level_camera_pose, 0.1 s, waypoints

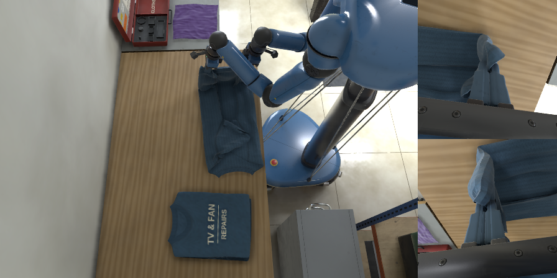R 134 1309 924, -22 97 6, 5 7 -100, 4. L -47 1310 912, -23 97 7, -4 -8 100, 4. Base. Camera 1499, -3 92 39, 100 3 0
R533827481478597506505507400004 L488828478477597507496492600004 B500500500

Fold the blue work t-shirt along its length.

R534827481478597506505507400000 L488828478477597507496492600000 B495510500
